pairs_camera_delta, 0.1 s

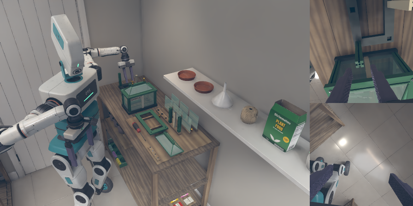R -331 231 1118, 0 83 56, -32 53 -79, 128. L -209 -187 2015, 17 94 28, 88 -27 40, 42. Base. Camera 1159, 0 -83 -56

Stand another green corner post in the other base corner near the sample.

R: position x=+0 y=+0 z=+0 | L: position x=+27 y=-21 z=-48 rotation rx=-1.0 ry=+0.3 rz=-0.4 | base forward=+0 left=+0 turn_left=+0.0
